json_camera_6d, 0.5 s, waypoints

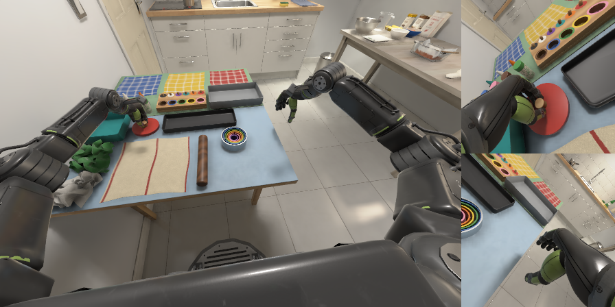R 225 -169 647, 0 61 79, -36 -74 57, 70, tips 15 4 125, 21 90 126, 4 89 126, -12 90 122, -27 91 108. L -408 -143 723, 1 62 79, 14 78 -61, 16, tips 14 -30 124, 21 -63 126, 4 -59 124, -12 -55 122, -27 -57 109. Base. Camera 518, 0 -61 -79
{"right": {"position": [0.225, -0.169, 0.647], "rotation": [-0.934, 0.280, -0.221, -0.357, -0.740, 0.570], "gripper": 0.070, "thumb": [0.015, 0.004, 0.125], "index": [0.021, 0.090, 0.126], "middle": [0.004, 0.089, 0.126], "ring": [-0.012, 0.090, 0.122], "little": [-0.027, 0.091, 0.108]}, "left": {"position": [-0.408, -0.143, 0.723], "rotation": [0.990, -0.115, 0.077, 0.138, 0.779, -0.611], "gripper": 0.016, "thumb": [0.014, -0.030, 0.124], "index": [0.021, -0.063, 0.126], "middle": [0.004, -0.059, 0.124], "ring": [-0.012, -0.055, 0.122], "little": [-0.027, -0.057, 0.109]}, "base": [0.000, 0.000, 0.000]}

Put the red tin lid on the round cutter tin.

{"right": {"position": [0.225, -0.169, 0.647], "rotation": [-0.934, 0.280, -0.221, -0.357, -0.740, 0.570], "gripper": 0.070, "thumb": [0.015, 0.004, 0.125], "index": [0.021, 0.090, 0.126], "middle": [0.004, 0.089, 0.126], "ring": [-0.012, 0.090, 0.122], "little": [-0.027, 0.091, 0.108]}, "left": {"position": [-0.406, -0.168, 0.686], "rotation": [0.990, -0.115, 0.078, 0.138, 0.779, -0.612], "gripper": 0.001, "thumb": [0.018, -0.047, 0.119], "index": [0.020, -0.048, 0.121], "middle": [0.004, -0.056, 0.123], "ring": [-0.012, -0.055, 0.122], "little": [-0.027, -0.057, 0.109]}, "base": [0.000, 0.000, 0.000]}
